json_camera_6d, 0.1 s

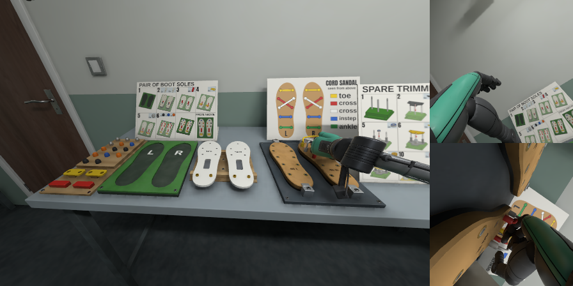R 410 28 500, 82 6 57, -55 -22 81, 7, tips 18 31 108, 18 63 108, 6 43 73, -10 40 65, -22 39 57. L -211 -231 171, 7 22 97, -3 97 -22, 96, tips 15 12 123, 21 -106 124, 4 -106 125, -13 -107 122, -28 -104 102. Base. Head 5 10. Camera 325, -3 -88 -47
{"right": {"position": [0.410, 0.028, 0.500], "rotation": [-0.173, 0.974, 0.146, -0.545, -0.219, 0.809], "gripper": 0.007, "thumb": [0.018, 0.031, 0.108], "index": [0.018, 0.063, 0.108], "middle": [0.006, 0.043, 0.073], "ring": [-0.010, 0.040, 0.065], "little": [-0.022, 0.039, 0.057]}, "left": {"position": [-0.211, -0.231, 0.171], "rotation": [0.997, 0.013, -0.077, -0.029, 0.975, -0.221], "gripper": 0.096, "thumb": [0.015, 0.012, 0.123], "index": [0.021, -0.106, 0.124], "middle": [0.004, -0.106, 0.125], "ring": [-0.013, -0.107, 0.122], "little": [-0.028, -0.104, 0.102]}, "base": [0.000, 0.000, 0.000], "head": [0.085, 0.183]}

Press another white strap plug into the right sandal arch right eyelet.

{"right": {"position": [0.409, 0.029, 0.500], "rotation": [-0.167, 0.975, 0.145, -0.546, -0.214, 0.810], "gripper": 0.010, "thumb": [0.017, 0.029, 0.107], "index": [0.017, 0.068, 0.108], "middle": [0.006, 0.043, 0.075], "ring": [-0.010, 0.040, 0.066], "little": [-0.021, 0.040, 0.059]}, "left": {"position": [-0.211, -0.231, 0.171], "rotation": [0.997, 0.012, -0.079, -0.029, 0.975, -0.222], "gripper": 0.096, "thumb": [0.015, 0.012, 0.123], "index": [0.021, -0.106, 0.124], "middle": [0.004, -0.106, 0.125], "ring": [-0.013, -0.107, 0.122], "little": [-0.028, -0.104, 0.102]}, "base": [0.000, 0.000, 0.000], "head": [0.083, 0.184]}
